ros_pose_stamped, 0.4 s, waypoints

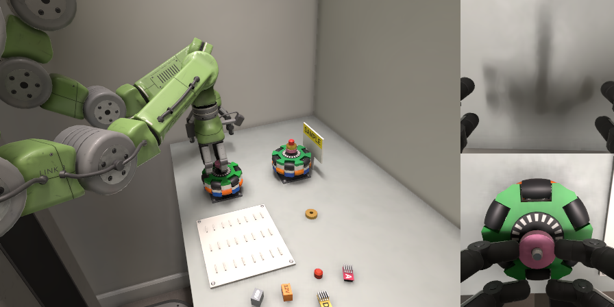R 366 114 84, 0 0 -100, 0 -100 0, 24, tips 18 -20 130, 18 20 131, -18 15 128, -18 -14 128. L 396 337 75, 0 0 -100, -100 0 0, 113, tips 18 65 147, 18 -65 147, -18 -65 147, -18 65 146. Base. Camera 293 -544 513, 15 85 -51, 97 -24 -10
right_pose: {position: {x: 0.3662, y: 0.1136, z: 0.0839}, orientation: {x: 1.000, y: -0.001, z: 0.001, w: 0.002}}
right_gripper: {position: 0.0244}
right_thumb: {thumb_x: 0.0185, thumb_y: -0.0200, thumb_z: 0.1304}
right_index: {index_x: 0.0184, index_y: 0.0204, index_z: 0.1306}
right_middle: {middle_x: -0.0184, middle_y: 0.0146, middle_z: 0.1284}
right_ring: {ring_x: -0.0184, ring_y: -0.0142, ring_z: 0.1284}
left_pose: {position: {x: 0.3965, y: 0.3367, z: 0.0749}, orientation: {x: 0.708, y: -0.706, z: 0.001, w: 0.001}}
left_gripper: {position: 0.1134}
left_thumb: {thumb_x: 0.0184, thumb_y: 0.0648, thumb_z: 0.1466}
left_index: {index_x: 0.0184, index_y: -0.0646, index_z: 0.1470}
left_middle: {middle_x: -0.0184, middle_y: -0.0647, middle_z: 0.1469}
left_ring: {ring_x: -0.0184, ring_y: 0.0652, ring_z: 0.1464}
base: {forward: 0.0000, left: 0.0000, turn_left: 0.000}

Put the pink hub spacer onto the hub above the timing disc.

right_pose: {position: {x: 0.3664, y: 0.1135, z: 0.0737}, orientation: {x: 1.000, y: -0.001, z: 0.001, w: 0.002}}
right_gripper: {position: 0.0094}
right_thumb: {thumb_x: 0.0185, thumb_y: -0.0163, thumb_z: 0.1291}
right_index: {index_x: 0.0184, index_y: 0.0141, index_z: 0.1286}
right_middle: {middle_x: -0.0184, middle_y: 0.0149, middle_z: 0.1285}
right_ring: {ring_x: -0.0184, ring_y: -0.0147, ring_z: 0.1285}
left_pose: {position: {x: 0.3966, y: 0.3369, z: 0.0748}, orientation: {x: 0.708, y: -0.706, z: 0.001, w: 0.001}}
left_gripper: {position: 0.1138}
left_thumb: {thumb_x: 0.0183, thumb_y: 0.0647, thumb_z: 0.1466}
left_index: {index_x: 0.0184, index_y: -0.0644, index_z: 0.1469}
left_middle: {middle_x: -0.0184, middle_y: -0.0644, middle_z: 0.1468}
left_ring: {ring_x: -0.0184, ring_y: 0.0659, ring_z: 0.1463}
base: {forward: -0.0001, left: 0.0000, turn_left: 0.000}
